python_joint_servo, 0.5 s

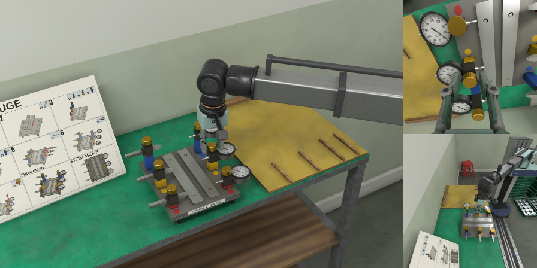R joints 42 92 169 169 -5 -89 59, 639 -555 127, -2 -10 -99, 98 -19 0, 34. Torso joints 702. Base. Camera 1103 341 926, -35 -72 -60, -89 45 -3
arm.servo_j([0.731, 1.598, 0.169, 0.169, -0.091, -1.548, 1.031])
arm.gripper.move(0.034)
torso.move(0.702)
base.move(0.000, 0.000, 0.000)

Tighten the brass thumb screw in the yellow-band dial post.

arm.servo_j([0.758, 1.598, 0.174, 0.175, 0.003, -1.592, -0.340])
